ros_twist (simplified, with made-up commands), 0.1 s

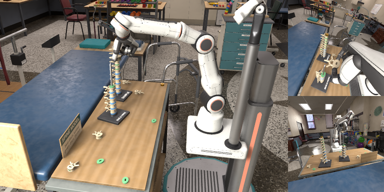R 599 9 397, 33 -8 -94, -25 -97 0, 21, tips 24 37 155, 24 96 156, 9 64 89, -14 61 79, -31 59 72. Base. Camera 231 1328 903, 15 -87 -48, -99 -17 0

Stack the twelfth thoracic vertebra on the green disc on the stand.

twist: {linear: {x: 0.050, y: -0.005, z: -0.003}, angular: {x: 0.02, y: -0.05, z: 0.03}}
gripper: {position: 0.006}
thumb: {thumb_x: 0.000, thumb_y: 0.000, thumb_z: 0.000}
index: {index_x: 0.000, index_y: 0.000, index_z: 0.000}
middle: {middle_x: 0.000, middle_y: 0.000, middle_z: 0.000}
ring: {ring_x: 0.000, ring_y: 0.000, ring_z: 0.000}
little: {little_x: 0.000, little_y: 0.000, little_z: 0.000}
cmd_vel: {linear: {x: 0.000, y: 0.000}, angular: {z: 0.00}}
